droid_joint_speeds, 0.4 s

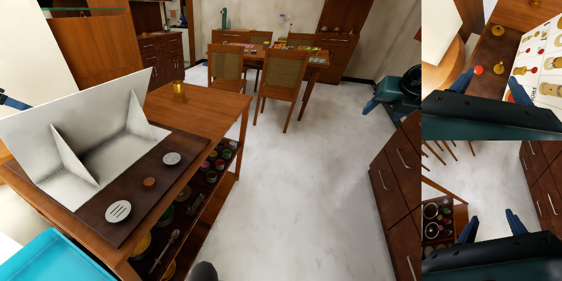R joints 81 72 -60 94 -118 87 45, 536 -498 206, 51 -28 -82, -48 -87 0, 60. L joints 106 70 -92 67 -81 66 -27, 588 532 220, 63 -10 -77, -33 -93 -14, 77. Torso joints 300. Base. Camera 116 -2 442, 79 -3 -61, -3 -100 0

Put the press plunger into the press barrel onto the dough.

[0.00, 0.00, 0.00, 0.00, 0.00, 0.00, 0.00, 0.46, 0.00, 0.00, 0.00, 0.00, 0.00, 0.00, 0.00, 0.30, 0.000, -0.019, 0.051, -0.123]
